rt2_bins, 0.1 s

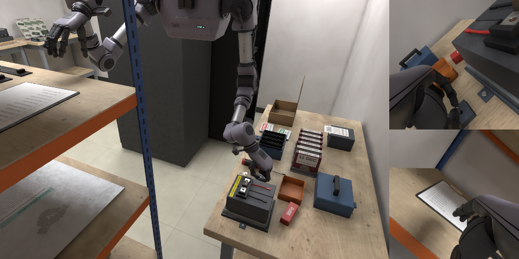R 536 -224 543, 26 -1 -97, 97 5 26, 96, tips 15 -12 123, 26 105 124, 5 106 125, -16 106 122, -40 102 103. L 319 429 29, 0 0 -100, -22 -98 0, 0, tips 15 -36 109, 21 -53 110, 5 -45 63, -12 -43 56, -28 -40 51. Base. Camera 1144 476 755, -79 -33 -52, -39 92 0

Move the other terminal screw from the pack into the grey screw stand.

0 128 128 128 128 128 128 0 128 128 128 128 128 128 128 128 128 128 128 128 128 128 128 128 128 126 128 128 128 255 128 128 128 128 128 128 128 128 128 128 128 128 128 128 128 128 128 128
